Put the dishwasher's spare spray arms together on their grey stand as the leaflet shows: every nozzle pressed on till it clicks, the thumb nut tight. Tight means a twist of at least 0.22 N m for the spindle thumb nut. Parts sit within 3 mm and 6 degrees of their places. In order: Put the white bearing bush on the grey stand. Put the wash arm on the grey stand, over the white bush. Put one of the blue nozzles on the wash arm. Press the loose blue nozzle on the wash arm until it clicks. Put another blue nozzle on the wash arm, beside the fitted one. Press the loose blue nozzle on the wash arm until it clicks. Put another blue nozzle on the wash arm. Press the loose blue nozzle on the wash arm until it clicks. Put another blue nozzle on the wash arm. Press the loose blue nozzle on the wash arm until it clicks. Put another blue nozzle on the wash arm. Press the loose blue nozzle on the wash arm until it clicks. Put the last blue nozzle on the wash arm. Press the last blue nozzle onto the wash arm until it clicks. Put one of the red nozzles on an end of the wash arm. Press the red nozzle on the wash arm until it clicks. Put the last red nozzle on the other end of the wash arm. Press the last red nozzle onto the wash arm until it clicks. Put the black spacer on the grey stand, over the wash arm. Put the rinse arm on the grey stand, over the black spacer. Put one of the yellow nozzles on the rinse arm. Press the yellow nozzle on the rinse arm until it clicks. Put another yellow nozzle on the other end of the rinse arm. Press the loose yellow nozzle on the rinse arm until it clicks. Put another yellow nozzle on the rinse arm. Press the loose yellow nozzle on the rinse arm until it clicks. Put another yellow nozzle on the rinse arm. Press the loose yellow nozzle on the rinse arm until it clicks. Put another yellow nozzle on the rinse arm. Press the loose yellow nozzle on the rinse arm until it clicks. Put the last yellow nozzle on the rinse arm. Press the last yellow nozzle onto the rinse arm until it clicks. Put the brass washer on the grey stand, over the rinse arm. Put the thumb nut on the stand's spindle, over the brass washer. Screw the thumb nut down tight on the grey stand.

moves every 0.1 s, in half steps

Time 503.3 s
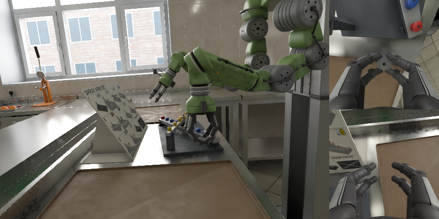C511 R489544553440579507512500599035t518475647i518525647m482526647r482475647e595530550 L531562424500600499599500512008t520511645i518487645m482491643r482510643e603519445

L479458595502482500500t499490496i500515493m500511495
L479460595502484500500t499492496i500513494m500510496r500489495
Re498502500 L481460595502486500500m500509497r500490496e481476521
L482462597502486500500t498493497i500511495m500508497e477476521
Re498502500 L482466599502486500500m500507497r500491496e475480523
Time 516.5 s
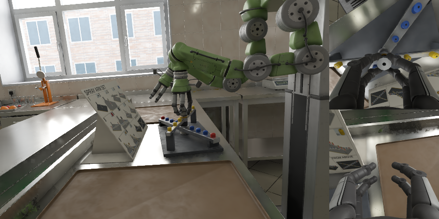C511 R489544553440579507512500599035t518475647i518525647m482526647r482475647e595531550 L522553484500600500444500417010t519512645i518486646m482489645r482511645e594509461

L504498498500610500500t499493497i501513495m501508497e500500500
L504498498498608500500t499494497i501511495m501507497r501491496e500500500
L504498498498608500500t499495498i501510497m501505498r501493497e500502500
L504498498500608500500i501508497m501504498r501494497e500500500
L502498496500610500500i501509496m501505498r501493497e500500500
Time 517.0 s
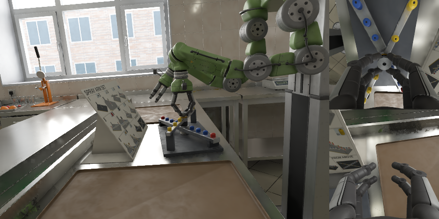C511 R489544553440579507512500599035t518475647i518525647m482526647r482475647e595531550 L522553484500600500400500506011t519513646i518486646m482489645r482512645e594509461

L502500498500610500500t499494497i501510496m501505498r501492497e500502500
L502498498500610500500i501510496m501506498r501492497e500502500
L502498498500608500500t499493497i501511496m501507498r501491497e500500500
L502498498500608500500t499491496i501513494m501509496r501489495e500500500
L502498498500608500500t499490496i501516494m501511495r501487495e500500500
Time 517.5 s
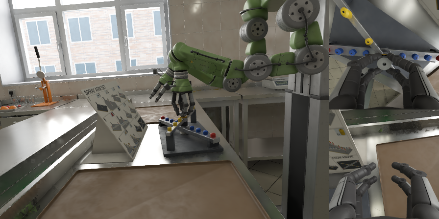C511 R489544553440579507512500599035t518475647i518525647m482526647r482475647e595531550 L523553483500600500454500589011t519513646i518486646m482489645r482512645e594509461

L502498498500608500500i501515494m501511495r501487495e500502500
L502498500500610500500i501515494m501510496r501487495
Re498498500 L502498500500610500500i501514494m501510496r501488495e498496500
L502498500500602500500t499492496i501513494m501509496r501489495
L502498500500564500500t499493497i501512495m501508497r501491496
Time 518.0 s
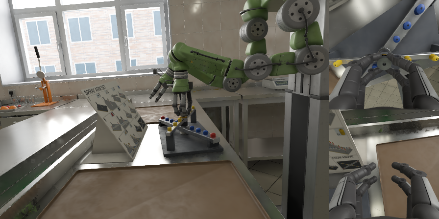C511 R489544553440579507512500599035t518475647i518525647m482526647r482475647e595531550 L522553483500600500543500590010t519513645i518487646m482490645r482511645e594508461

Li501512495m501507497r501492496
Lt499494498i501510496m501505498r501493497
L502498500502500500500t499496498i501508497m501503498r501495498
Lt499495498i501509497m501504498r501494498
Li501509497m501504498r501494498
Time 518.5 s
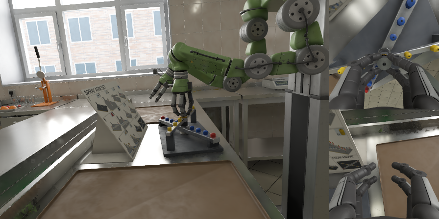C511 R489544553440579507512500599035t518475647i518525647m482526647r482475647e595531550 L522553483500600500559500581012t519514645i518486646m482488645r482512645e594508461

Lt499496498i501507497m501504498r501495498
Lt500499499i500503499m500501499r500498499
Lt500501500i500499500m500499500r500501500
Lt500501500i500499500m500499500r500501500
L502498500500492500500t500502500i500498500m500498500r500502500
L502498500500454500500t500503500i500498500m500497500r500503500
L502498500500412500500t500506500i500494500m500493500r500508500
L502500500500394500500t499507501i500493500m500491501r500510501
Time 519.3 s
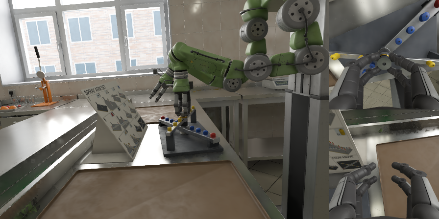C511 R489544553440579507512500599035t518475647i518525647m482526647r482475647e595531550 L522553483500600500519500598022t519519646i518481646m482483645r482517645e594509461

L502500500500392500500
L502498500498392500500r500504501
L502498500498392500500i500499501m500498501e496506502
L502500500500392500500e500498500
L502498500500392502500e500498500
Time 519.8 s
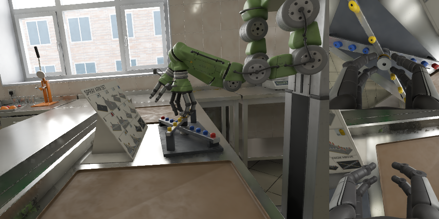C511 R489544553440579507512500599035t518475647i518525647m482526647r482475647e595530550 L522553483500600500425500567030t518523647i518477647m482477646r482523646e593512461

L504498500500392500500e498500500
L502498498500392500500e498498500
L502500498500390500500e498498500
L502500500500392500500e498500500
L502498500500392500500e498500500
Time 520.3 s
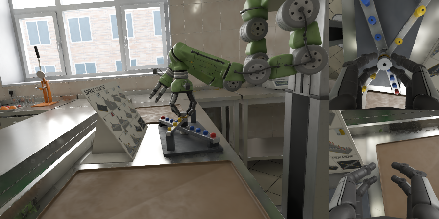C511 R489544553440579507512500599035t518475647i518525647m482526647r482475647e595530550 L522553483500600500402500481030t518523647i518477647m482477647r482523646e593512461

L502498500500392500500e498502500
L502498500500392500500e498500500
L502498500500392500500e498498500
L502498500500390500500e498498500
L502500500500392500500e498500500
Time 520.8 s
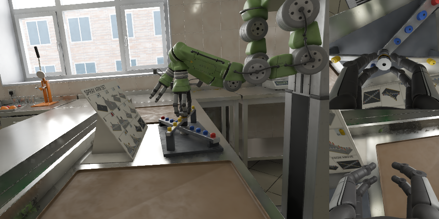C511 R489544553440579507512500599035t518475647i518525647m482526647r482475647e595530550 L522553483500600500476500403030t518523647i518477647m482477647r482523646e593512461

L502498500500392500500e498502500
L502498498500392500500e498500500
L502498498500390500500e498500500
L502498500500390500500e500500500
L502498500500392502500e500500500
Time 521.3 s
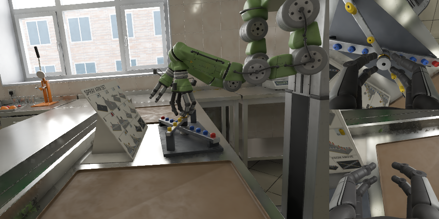C511 R489544553440579507512500599035t518475647i518525647m482526647r482475647e595531550 L522553483500600500571500430030t518523647i518477647m482477647r482523646e593512461

L502498500500392502500e500502500
L504500500500392500500e498500500
L502500500500392500500e498500500
L502498500500392500500
L502498498500400500500
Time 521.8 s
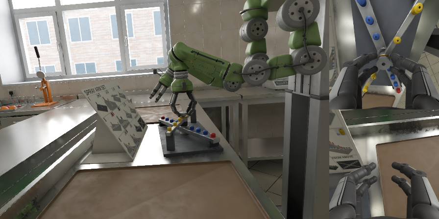C511 R489544553440579507512500599035t518475647i518525647m482526647r482475647e595531550 L523553483501600500597500524030t518523647i518477647m482477647r482523646e593513461

L502498498500438502500
L502500500500478502500
hold
hold
Lt500497500i500504500m500503500r500498500
Lt500495500i500506500m500505500r500496500
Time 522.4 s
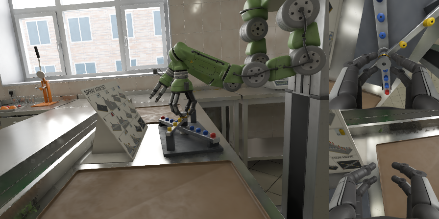C511 R489544553440579507512500599035t518475647i518525647m482526647r482475647e595531550 L522553483500600500591500541027t518522647i518478647m482478647r482522646e592515461

Lt500495500r500496500
L502498500500502500500t500495500i500506500m500505500r500496500
Lt500495500m500505500r500496500
L502498500500508500500r500496500
L502498500500546500500t500497499i500506498m500504499r500496499
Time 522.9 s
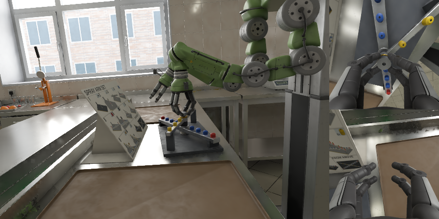C511 R489544553440579507512500599035t518475647i518525647m482526647r482475647e595531550 L522553484500600500594500534014t518515647i518484647m482485647r482516646e592515461

L502500498500588500500t500492496i500514494m500512495r500489495
Re498502500 L504500498500606500500t500492496i500515494m500513495r500488495e506474498
L504498500500608500500t500491496i500515494m500513494r500487495
L504498500500608500500t500491496i500516493m500514494r500487495
L504498500500610500500t500489496i500518492m500516493r500485494e496494500
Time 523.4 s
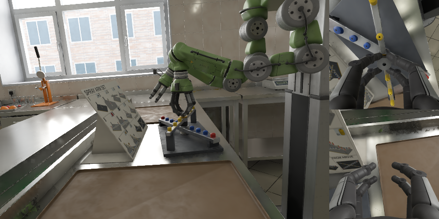C511 R489544553440579507512500599035t518475647i518525647m482526647r482475647e595531550 L522553483500600500580500440007t519512645i518488646m482488645r482512645e594510461

L504496500500610500500i500519492m500517493r500484494
L504496500500608500500i500518492m500516493r500486494e498496500
Re498494500 L504498500500608500500t499492497i500515494m500513495r500488496e496504500
L504498498500610500500t499495498i500511496m500509497r500492497
L504498498500610500500t499497499i500507497m500505498r500495498e498496500
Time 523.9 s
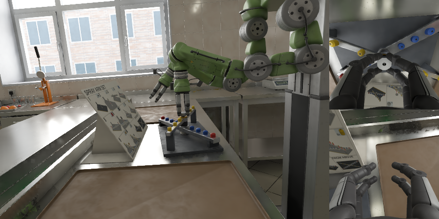C511 R489544553440579507512500599035t518475647i518525647m482526647r482475647e595531550 L522553484500600500499500400007t519511645i518489646m482488646r482512645e594509461

L504498500500608500500t499499499i500505498m500503498r500497499e496502502
L502498500498610500500t499500500i500504499m500502499r500499500e496502502
L502498498498610500500i500503499m500501500r500499500e498498502
L502498498500610500500m500501500e500498500
L502500498500610500500m500502499e498500500
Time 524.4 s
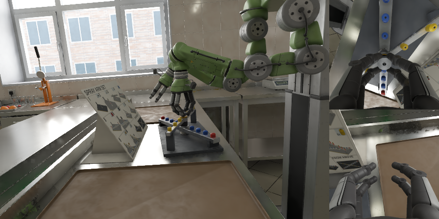C511 R489544553440579507512500599035t518475647i518525647m482526647r482475647e595531550 L522553484500600500414500449009t519513646i518488646m482487646r482514646e594509461

L502500500500610500500t500499500i500503499m500501500r500499500e498502500
L502500500500608500500i500502499r500501500e498500500
L502500500500608500500t499500500i500501499m500499500e500500500
L502500500500610500500t499500500e500502500
L502500500500610500500t499501500e500502500
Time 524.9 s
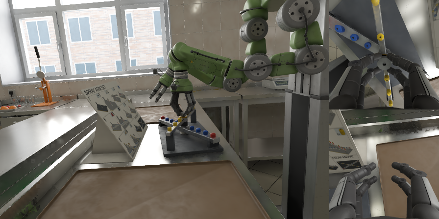C511 R489544553440579507512500599035t518475647i518525647m482526647r482475647e595531550 L522553483500600500418500557010t519513646i518487646m482487646r482515646e594509461

L502498500500608500500e500500500
L502498500500610500500t500499499i500504499m500502499r500498499e500500500
L502500500500610500500t500496498i500507497m500505498r500495498e500502500
L502498500500608500500t500495498i500509496m500508497r500492497e500502500
L504498500500610500500t500493497i500512495m500511496r500489496e498500500
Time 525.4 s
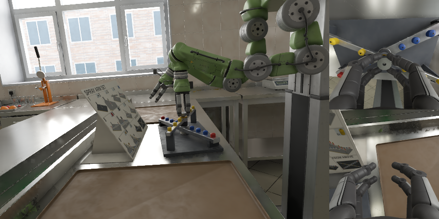C511 R489544553440579507512500599035t518475647i518525647m482526647r482475647e595531550 L522553483500600500507500600008t519512645i518488646m482488645r482514645e594509461

L504498500500610500500t499491497i500515494m500513495r500487495
L504498500500602500500i500514494e502492500
L504498500500564500500t499493497i500513495m500510496r500489496
L504498500500522500500t499495498i500510496m500508497r500493497
Lt499498499i500507498m500505498r500496499
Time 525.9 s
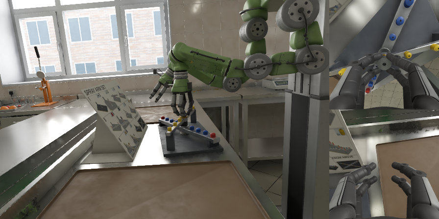C511 R489544553440579507512500599035t518475647i518525647m482526647r482475647e595531550 L522553483500600500562500578007t519511645i518488646m482489645r482512645e594508461

Lt499499499i500505498m500503499r500498499
Lt499499500i500504499m500502500r500498500
Lt499502500i500501499m500499500r500501500
Lt499507501i500494500m500494500r500506501
Lt500510501i500490501m500490501r500509501
L504498500500490500500t500510501i500490501m500490501r500509501
L502498500500452500500i500491501m500492501
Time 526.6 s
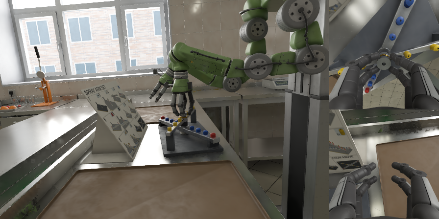C511 R489544553440579507512500599035t518475647i518525647m482526647r482475647e595531550 L523553484500600500560500580025t519521647i518480647m482480646r482521646e594508461

L500498498500412500500t500502500i500496500m500497500
L502500498500394500500i500499500
L502498500500392500500t500499500
L502498500500392500500e498510502
L502500500500390502500
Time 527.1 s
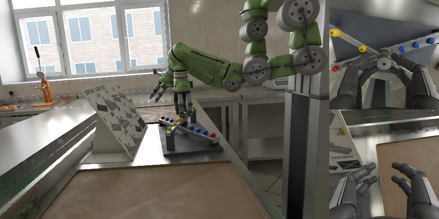C511 R489544553440579507512500599035t518475647i518525647m482526647r482475647e595531550 L522553483500600500471500596031t519523647i518477647m482477647r482523647e593512461

L502500500500390500500e496504500
Re500498500 L502498500500390500500e498492500
L502498498500390500500e498496500
L504500500500390500500e498504500
L502498500500392500500e496502500
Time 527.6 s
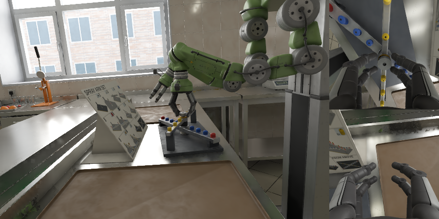C511 R489544553440579507512500599035t518475647i518525647m482526647r482475647e595531550 L522553483500600500403500523030t519523647i518477647m482477647r482523647e593513461

L502498500500392500500e496498500
L502498500500392500500e496496500
L502498500500390500500e496498500
L502498500500390500500e498500500
L502498500500390500500e498500500
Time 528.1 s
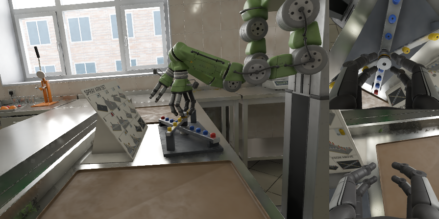C511 R489544553440579507512500599035t518475647i518525647m482526647r482475647e595531550 L522553483500600500431500428030t519523647i518477647m482477647r482523647e593513461

L502498500500392500500e496500500
L502500500500392500500e498500500
L502498498500390500500e498500500
L502498498500390500500e498500500
L502498500500390500500e498500500
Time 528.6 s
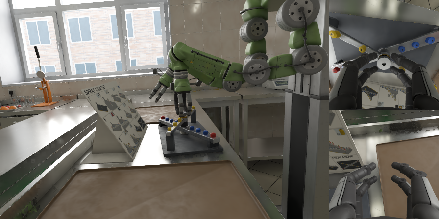C511 R489544553440579507512500599035t518475647i518525647m482526647r482475647e595531550 L522553483500600500517500401030t519523647i518477647m482477647r482523647e593513461

L502498500500392500500e498500500
L502500500500392500500e498500500
L502500500500392502500e498500500
L502498500500390502500e500500500
L504498498500390500500e498502500
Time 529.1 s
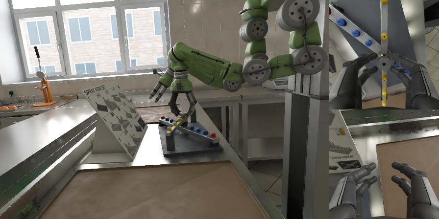C511 R489544553440579507512500599035t518475647i518525647m482526647r482475647e595531550 L522553484500600500596500473030t519523647i518477647m482477647r482523647e593513461

L504498498500390500500
L502498500500400500500
L500498500500438500500
L502500500500478500500
hold
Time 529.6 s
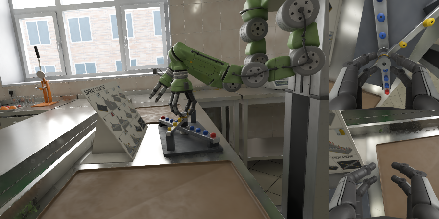C511 R489544553440579507512500599035t518475647i518525647m482526647r482475647e595531550 L522553484500600500591500542030t519523647i518477647m482477647r482523647e592515461

hold
L502498498t500497500i500503500m500503500r500497500
Lt500495500i500506500m500505500r500495500
Lt500495500r500495500
Lt500495500i500506500m500505500r500495500
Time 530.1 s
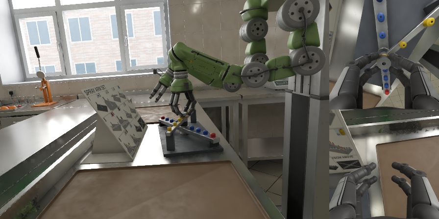C511 R489544553440579507512500599035t518475647i518525647m482526647r482475647e595531550 L522553483500600500591500541020t519518647i518482647m482481647r482519647e592515461

Lt500496500i500505500m500505500r500495500
L502498500500508502500t500496498i500506498m500505498r500494498
L502498500500548502500t500488495i500518492m500517493r500482493
Re498502500 L502498500500588500500t500487494i500519491m500517492r500482492e504476498
L502498500500604500500t500488495i500518492m500517493r500483493
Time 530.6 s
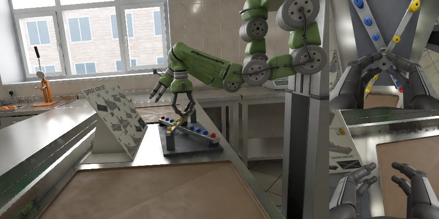C511 R489544553440579507512500599035t518475647i518525647m482526647r482475647e595531550 L522553483500600500600500498007t519511645i518488645m482488645r482512645e593513461

L504498500500608500500t499489495i500518491m500517492r500483492
L504496500500610500500t499489495i500519491m500518492r500482491
L504496500500608500500t499489495r500482491
L504496500500608500500m500517492r500483492e498496500
L504496500500610500500t499491496i500517492m500515493r500484493
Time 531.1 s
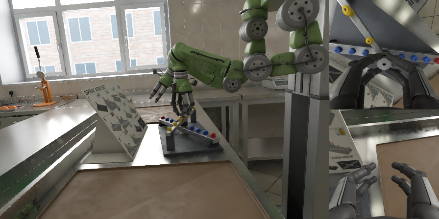C511 R489545553440579507512500599035t518475647i518525647m482526647r482475647e594532550 L522553484500600500549500413005t519510645i518489645m482488645r482512645e594509461

Re496500500 L502496500500610500500i500515494m500514494r500486494e496500500
Re504486500 L502498498500610500500t499493497i500514494m500513494r500487494e494504500
L504498498500608500500i500513495m500512495r500488495
L502498500500608500500t499494497i500512494m500511495r500489495e498498500
L502498500500608500500i500511495m500510496r500490496e496502502
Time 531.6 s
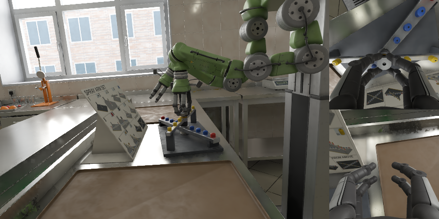C511 R489545553440579507512500599035t518475647i518525647m482526647r482475647e595531550 L522553484500600500451500413006t519511645i518489645m482488645r482512645e594509461

L502498498500610500500t499494498e498502500
L502498498500610500500t499493497i500512495m500511495r500488495e498500500
L502498498500610500500i500513495m500512495e498500500
L502498500500610502500e500500500
L502498500500608502500i500512495m500511495r500489495e500500500
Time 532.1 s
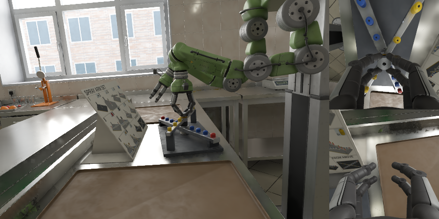C511 R489544553440579507512500599035t518475647i518525647m482526647r482475647e595531550 L522553483500600500401500488007t519511645i518489645m482488645r482512645e594509461

L502498500500610500500e498500500
L502498500500610500500t499494497i500511495m500510496r500490496e496500500
L502498500500608500500e498500500
L502498500500610500500m500509496e498500500
L502498500500610500500m500510496r500489496e498500500
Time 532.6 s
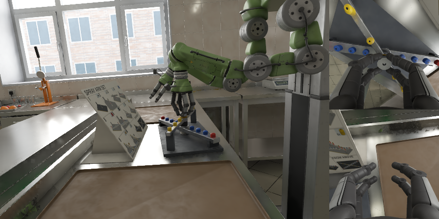C511 R489544553440579507512500599035t518475647i518525647m482526647r482475647e595531550 L522553483500600500447500585007t519512645i518489645m482488645r482512645e594509461

L502498500500608500500t499492497i500513494m500512495r500488495e498502500
L502498500500608500500i500514494r500487495
L502498500500610500500r500487494e502496498
Re500494500 L504498500500610500500
L504498500500602500500t499493497i500512495m500511495r500489495e502496500
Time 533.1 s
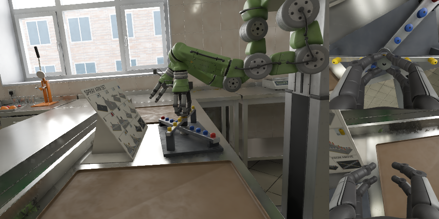C511 R489544553440579507512500599035t518475647i518525647m482526647r482475647e595531550 L522553483500600499546500589007t519511645i518489645m482488645r482512645e594508461

L502498500502564500500t499494497i500511495m500510496r500490496
Li500510495m500509496r500491496
L504498500500502500500t499495498i500510496
Lt499498499i500506498m500505498r500495498
Lt499496498i500508497m500507497r500492497
Lt499495498i500509496m500508497r500491497
Lt500498499i500505497m500504498r500496498
